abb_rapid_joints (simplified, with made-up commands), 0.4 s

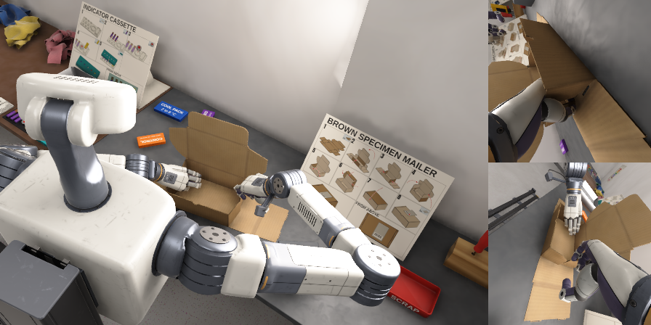R joints 59 62 -79 114 84 -43 -33, 465 -172 111, 13 0 -99, 24 97 4, 26, tips 16 18 107, 16 75 107, 6 43 74, -10 41 65, -21 39 59. L joints 35 43 -71 109 18 -42 -26, 519 109 19, 68 20 -71, -11 98 18, 22, tips 18 -47 123, 22 -59 120, 3 -109 125, -13 -106 121, -28 -104 102. Torso joints 767. Base. Camera -289 -400 1134, 64 23 -73, 39 -92 6
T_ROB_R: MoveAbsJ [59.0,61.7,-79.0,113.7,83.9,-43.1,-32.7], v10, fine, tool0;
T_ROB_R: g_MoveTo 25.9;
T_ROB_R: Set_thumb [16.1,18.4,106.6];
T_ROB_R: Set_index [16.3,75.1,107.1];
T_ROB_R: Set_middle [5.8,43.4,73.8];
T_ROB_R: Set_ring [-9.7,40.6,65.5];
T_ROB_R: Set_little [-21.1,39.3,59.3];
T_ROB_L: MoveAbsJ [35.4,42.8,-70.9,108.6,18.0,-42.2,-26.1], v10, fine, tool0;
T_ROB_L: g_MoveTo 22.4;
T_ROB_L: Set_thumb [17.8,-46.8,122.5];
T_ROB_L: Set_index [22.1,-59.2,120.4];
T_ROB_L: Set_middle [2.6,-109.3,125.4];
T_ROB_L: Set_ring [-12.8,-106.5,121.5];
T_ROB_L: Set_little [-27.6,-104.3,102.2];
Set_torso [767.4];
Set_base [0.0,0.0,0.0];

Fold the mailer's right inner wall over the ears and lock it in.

T_ROB_R: MoveAbsJ [52.0,61.9,-75.3,98.7,104.4,-39.9,-67.2], v200, fine, tool0;
T_ROB_R: g_MoveTo 27.4;
T_ROB_R: Set_thumb [16.7,16.9,106.0];
T_ROB_R: Set_index [16.3,76.2,107.2];
T_ROB_R: Set_middle [6.2,43.4,74.7];
T_ROB_R: Set_ring [-9.7,40.6,66.6];
T_ROB_R: Set_little [-21.1,39.4,60.2];
T_ROB_L: MoveAbsJ [35.6,41.8,-71.4,106.5,17.8,-42.5,-26.6], v30, fine, tool0;
T_ROB_L: g_MoveTo 7.5;
T_ROB_L: Set_thumb [19.4,-69.7,109.7];
T_ROB_L: Set_index [21.2,-51.8,119.4];
T_ROB_L: Set_middle [3.8,-109.6,125.7];
T_ROB_L: Set_little [-27.5,-104.5,102.1];
